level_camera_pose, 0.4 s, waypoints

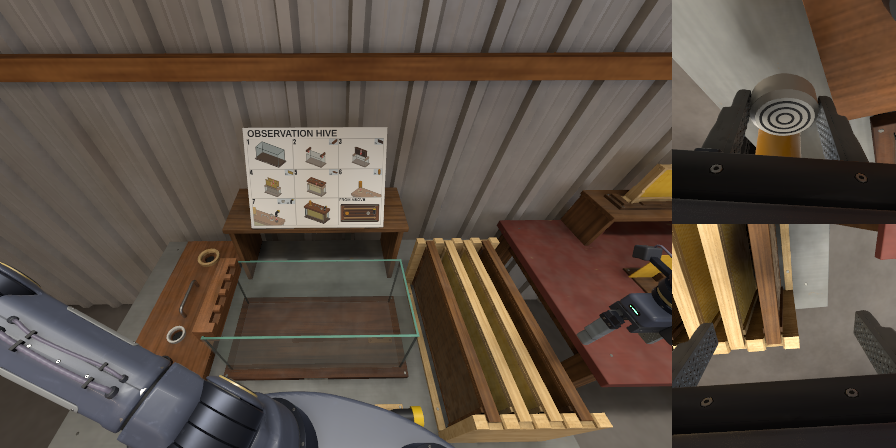R 529 489 193, 0 100 0, 100 0 1, 110. L -478 807 145, 29 95 -13, 43 -1 90, 51. Base. Camera 891, 0 70 71, 100 0 0
R632622298500600500600500501110 L380702286529595487543499590051 B500500500

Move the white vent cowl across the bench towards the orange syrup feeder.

L378713275527595485549500587041
